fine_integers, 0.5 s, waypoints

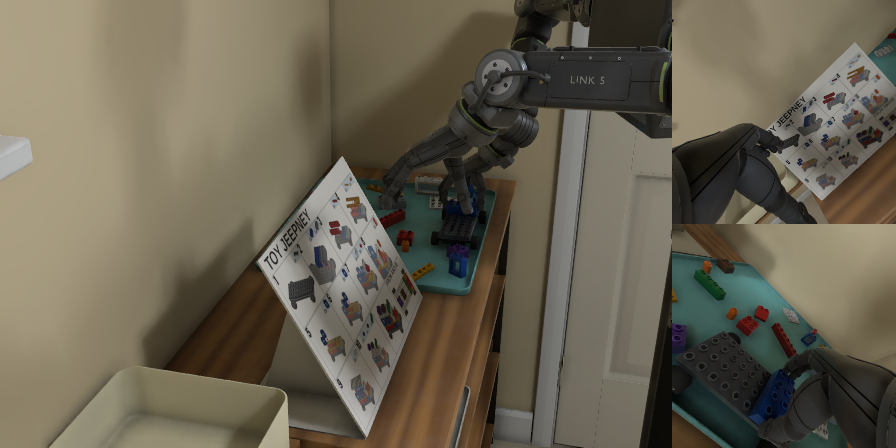R 265 -369 839, -1 -3 -100, 92 -39 0, 57, tips 13 6 105, 20 76 106, 5 76 105, -9 35 48, -19 34 44. L 483 259 1118, 0 0 -100, -91 42 0, 81, tips 13 10 103, 18 -89 104, 3 -90 105, -11 -90 102, -24 -88 86. Base. Camera 721 1302 1570, -10 -91 -41, -99 11 -1
26530,-36908,83863,26004,17299,-374,5750,1299,599,10461,1974,7605,10555,497,7612,10525,-874,3541,4796,-1866,3449,4382,48261,25887,111814,-16859,26507,-2,8060,1265,1037,10330,1773,-8905,10425,334,-8955,10524,-1053,-9010,10210,-2364,-8789,8573,0,0,0

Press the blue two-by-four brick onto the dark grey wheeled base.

26530,-36908,82663,26028,17291,-392,4301,1693,4767,9259,1796,5475,10427,504,5431,10033,-874,3639,4678,-1761,3464,4265,48261,25887,111814,-16859,26507,11,8060,1266,1033,10331,1773,-8905,10425,334,-8955,10524,-1053,-9010,10210,-2364,-8789,8573,-34,-72,0
